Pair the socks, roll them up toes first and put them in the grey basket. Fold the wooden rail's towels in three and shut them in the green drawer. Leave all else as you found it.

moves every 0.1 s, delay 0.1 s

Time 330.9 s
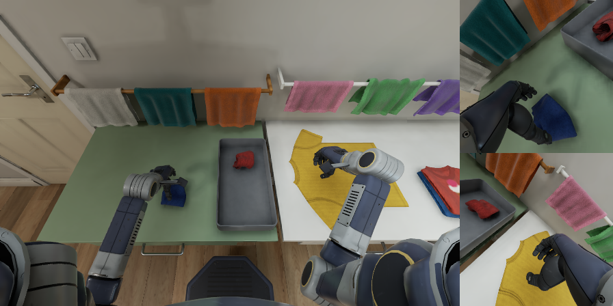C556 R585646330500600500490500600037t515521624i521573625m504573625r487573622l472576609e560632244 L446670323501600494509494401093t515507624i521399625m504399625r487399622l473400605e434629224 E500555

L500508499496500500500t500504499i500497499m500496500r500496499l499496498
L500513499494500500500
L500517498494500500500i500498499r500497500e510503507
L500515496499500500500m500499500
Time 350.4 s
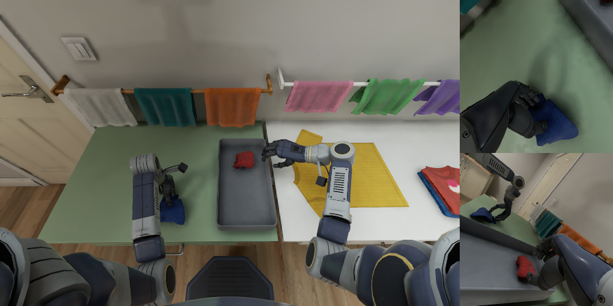C556 R542651340456588517418453532037t515521624i521573625m504573625r487573622l472576609e564630255 L445678313509585448515447416040t515481624i521425626m504426625r487426622l473422610e460632243 E500555

L500510500504500500500l500503500
L500508498507500501500t500495499i500504499r500506500l500509500
L500505498508500501500t500488497i500507498m500504499r500506500l500509500
L500502498507500501500t500499500i500502500m500501500r500503500l500504500
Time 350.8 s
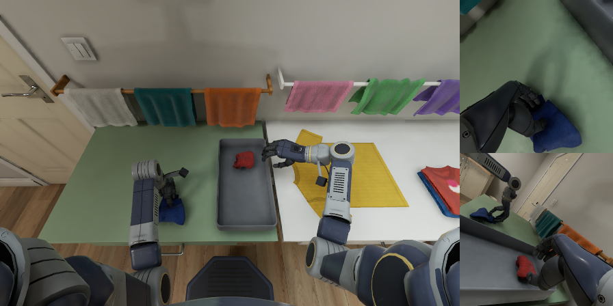C556 R542651340456588517418453532037t515521624i521573625m504573625r487573622l472576609e564630255 L445683313508589455515454412027t515474623i521432625m504431625r487433622l472431610e456632237 E500555

Lt500498500i500502500m500501500r500503500l500504500
L500500499t500495500i500504500m500502500r500503500
Lt500495499i500504499l500504500
Lt500498500i500502500r500503500
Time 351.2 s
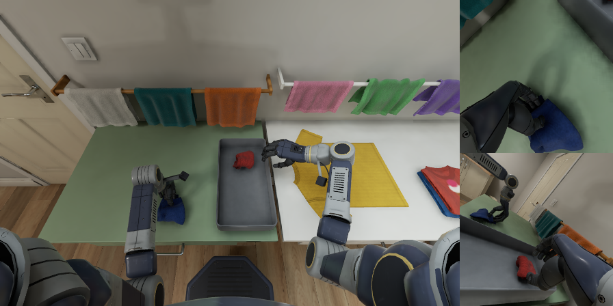C556 R542651340456588517418453532037t515521624i521573625m504573625r487573622l472576609e564630255 L445683313507590458516457411020t515470623i521436625m504433625r487436622l472434610e455632235 E500555

Lm500502500r500503500l500503500
Lt500502501
Lr500502500l500502500
Lt500502500l500502500
Lt500501500r500501500
